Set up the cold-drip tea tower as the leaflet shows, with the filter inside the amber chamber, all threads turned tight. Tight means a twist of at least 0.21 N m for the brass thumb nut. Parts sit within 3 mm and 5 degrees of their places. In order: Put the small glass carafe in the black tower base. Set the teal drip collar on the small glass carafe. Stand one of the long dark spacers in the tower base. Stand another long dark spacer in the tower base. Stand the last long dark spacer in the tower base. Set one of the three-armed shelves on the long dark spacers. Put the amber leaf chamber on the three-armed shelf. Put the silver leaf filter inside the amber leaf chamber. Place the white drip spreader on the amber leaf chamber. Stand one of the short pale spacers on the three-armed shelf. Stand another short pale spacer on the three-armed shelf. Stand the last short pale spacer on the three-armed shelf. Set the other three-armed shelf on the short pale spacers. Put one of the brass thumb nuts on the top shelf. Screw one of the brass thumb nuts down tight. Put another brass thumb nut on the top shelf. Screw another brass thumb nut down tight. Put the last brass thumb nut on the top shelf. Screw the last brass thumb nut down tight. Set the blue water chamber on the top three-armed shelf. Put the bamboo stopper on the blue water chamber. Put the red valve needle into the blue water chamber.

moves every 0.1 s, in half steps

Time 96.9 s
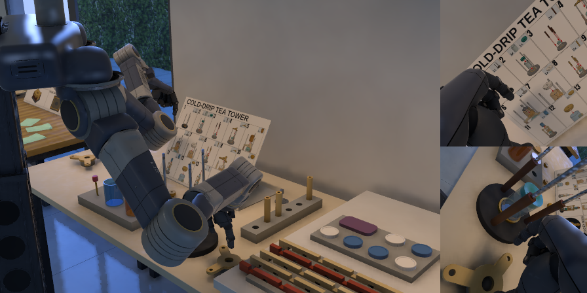C520 R498671546511599507444500583048t516504624i515590625m507543574r490540566l479539559e478615453 L450631687500600500418500443045t515494624i515413626m506457574r490460566l479461560e452624619

R514522480509472487500e496498495
R516528482509478491500
R508518489506488495500
hold
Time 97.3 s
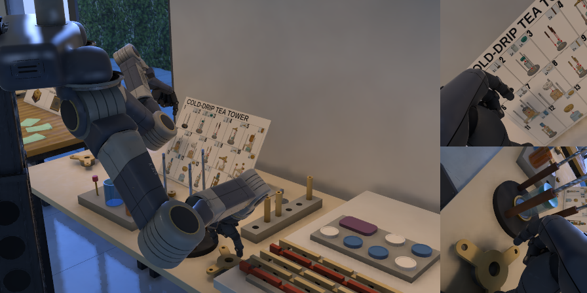C520 R501675542516597515431500573048t516504624i515590625m507543574r490540566l479539559e477615452 L450631687500600500418500443045t515494624i515413626m506457574r490460566l479461560e452624619

hold
hold
hold
R500516500498500499500
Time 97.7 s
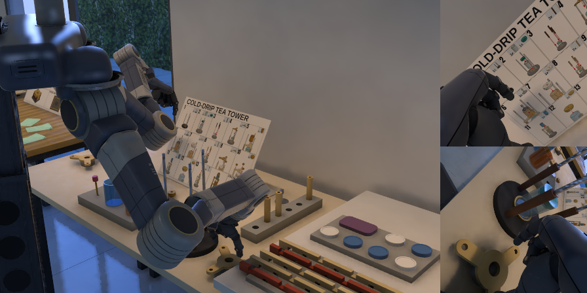C520 R501676542517597515431500573048t516504624i515590625m507543574r490540566l479539559e477615452 L450631687500600500418500443045t515494624i515413626m506457574r490460566l479461560e452624619

R503534500
R502538501
R500534500
R498528499
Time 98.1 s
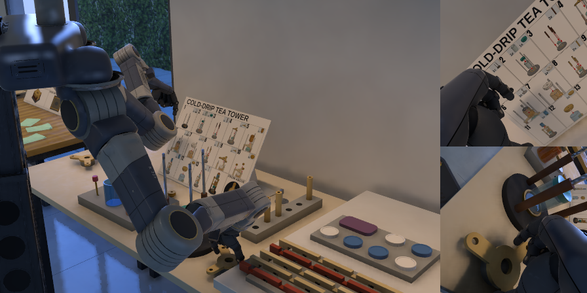C520 R502684543517597515431501573048t516504624i515590625m507543574r490540566l479539559e476618454 L450631687500600500418500443045t515494624i515413626m506457574r490460566l479461560e452624619

R498520499
R498510499
hold
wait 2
Rt500510500i500491500
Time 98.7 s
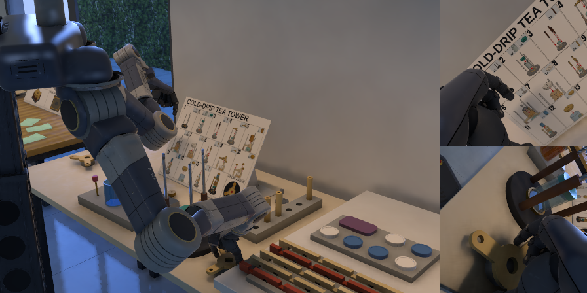C520 R502686543517597515431501573048t516504624i515590625m507543574r490540566l479539559e475619455 L450631687500600500418500443045t515494624i515413626m506457574r490460566l479461560e452624619

R498500499t500513500i500488500
Rt500513500i500488500
Rt500501500i500499500
Rt500504500i500495500m500500498r500501498l500501499
Rt500507500i501493500m500500497r500500497l500500497
R500484500m500500497l501500497
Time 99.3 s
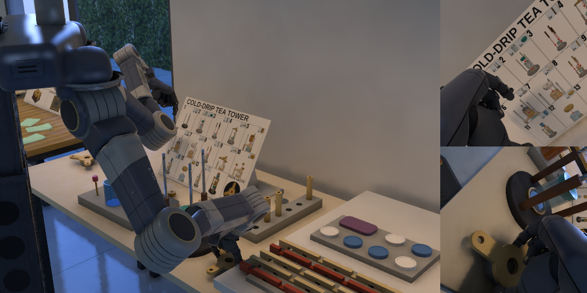C520 R502686543517597515431501573037t515511624i515583626m507543572r490540565l479539558e475619454 L450631687500600500418500443045t515494624i515413626m506457574r490460566l479461560e452624619

R500456500t500509499i500491499m500500497r500500497l501500497e513480489
R498426499i500491499m500500497r500500497l501501497e519468484
R497402500t500509499i500491499m500500497r500500497e520462482
R497392500t500508499i500492499m500500497r500500497l500500498e523460485
